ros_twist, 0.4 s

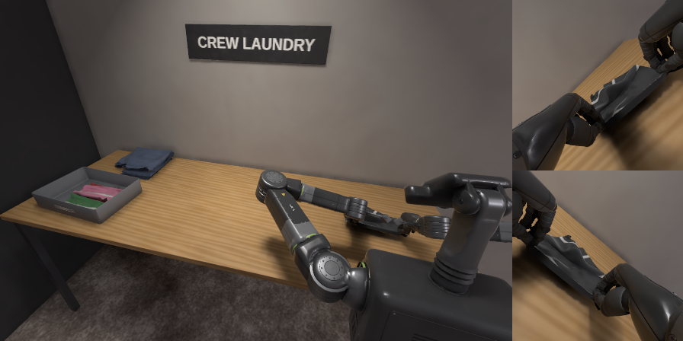R 507 -72 53, 22 2 -97, 97 8 22, 0, tips 14 52 119, 17 60 126, 4 55 124, -13 51 122, -27 53 109. L 516 104 53, 22 -4 -98, -96 18 -22, 0, tips 13 -50 120, 21 -55 126, 3 -57 126, -12 -49 122, -27 -51 110. Base. Camera -339 292 733, 83 25 -50, 30 -95 2

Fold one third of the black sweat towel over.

right_twist: {linear: {x: 0.018, y: -0.008, z: 0.051}, angular: {x: 0.03, y: -0.01, z: 0.06}}
right_gripper: {position: 0.000}
right_thumb: {thumb_x: 0.000, thumb_y: 0.000, thumb_z: 0.000}
right_index: {index_x: 0.000, index_y: 0.000, index_z: 0.000}
right_middle: {middle_x: 0.000, middle_y: 0.000, middle_z: 0.000}
right_ring: {ring_x: 0.000, ring_y: 0.000, ring_z: 0.000}
right_little: {little_x: 0.000, little_y: 0.000, little_z: 0.000}
left_twist: {linear: {x: 0.010, y: -0.008, z: 0.051}, angular: {x: -0.01, y: -0.01, z: 0.04}}
left_gripper: {position: 0.000}
left_thumb: {thumb_x: 0.000, thumb_y: 0.000, thumb_z: 0.000}
left_index: {index_x: 0.000, index_y: 0.000, index_z: 0.000}
left_middle: {middle_x: 0.000, middle_y: 0.000, middle_z: 0.000}
left_ring: {ring_x: 0.000, ring_y: 0.000, ring_z: 0.000}
left_little: {little_x: 0.000, little_y: 0.000, little_z: 0.000}
cmd_vel: {linear: {x: 0.000, y: 0.000}, angular: {z: 0.000}}
